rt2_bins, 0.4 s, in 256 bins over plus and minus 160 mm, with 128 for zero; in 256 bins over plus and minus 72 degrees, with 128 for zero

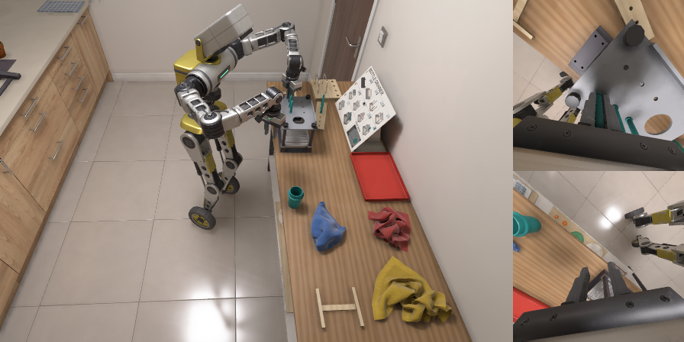R 430 -142 228, 0 0 -100, -99 13 0, 33. L 392 187 201, 0 0 -100, 84 -54 0, 11. Base. Camera 825 -1172 1238, -27 60 -76, 90 44 3

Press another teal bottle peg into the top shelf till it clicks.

0 128 128 128 128 128 128 177 129 128 123 128 128 128 254 128 128 128
